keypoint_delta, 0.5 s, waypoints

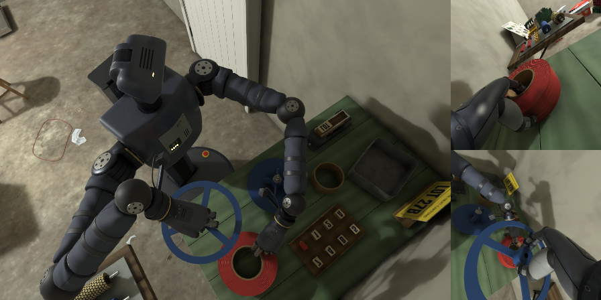R -131 712 124, 0 100 0, 97 0 -26, 33, tips 16 21 124, 24 69 125, 6 70 125, -10 43 56, -22 42 51. L 37 1003 81, -15 97 -18, 61 24 75, 47, tips 15 -16 124, 23 -78 125, 7 -78 125, -10 -40 63, -21 -39 56. Base. Camera 1046, -8 91 41, 100 9 0

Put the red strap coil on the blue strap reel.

R500499500515500496486500504t502525493i498486496m500490497r500500500l500500500 L500453500491497488509503511t504457485i498524494m499522493r500500496l500500497
